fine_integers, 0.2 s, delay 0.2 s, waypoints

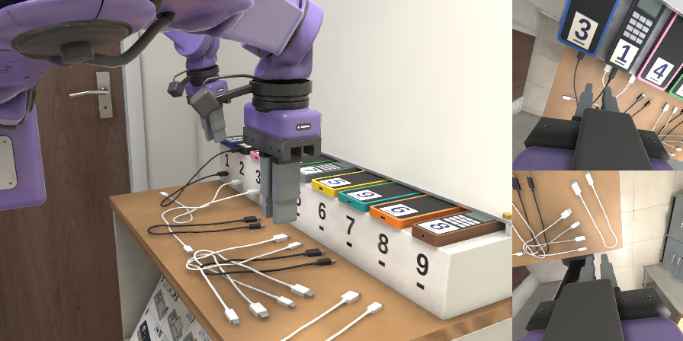R 369 -308 172, 0 0 -100, 0 -100 0, 14. L 525 239 143, 19 4 -98, 25 -97 1, 20. Base. Camera 73 -811 387, 45 85 -27, 88 -47 0
36929,-30769,17233,31410,-46,-14,1441,52453,23925,14341,-30912,-3892,-3060,2037,0,0,0

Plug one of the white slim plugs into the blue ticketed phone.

36952,-30831,17185,31326,151,-51,1441,46727,28075,14341,-28651,-12033,-1773,2116,37,-1,-8
